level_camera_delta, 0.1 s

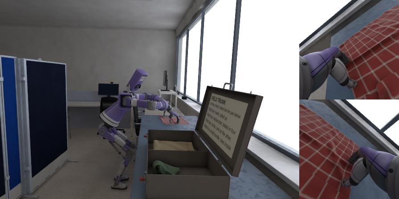R 289 526 2187, -5 100 -1, 99 5 13, 66, tips 15 7 124, 21 87 125, 4 89 126, -13 87 122. L 246 526 2523, -6 100 -1, -99 -6 -13, 66, tips 14 -7 124, 21 -87 125, 4 -89 126, -13 -87 122. Base. Camera 543, 0 12 99, 100 -3 0

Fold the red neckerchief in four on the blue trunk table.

R495503500500500501498t500500500i500500500m500497500r500499500 L495503499500500501498t500499500i500500500m501504501r500501500 B500500500
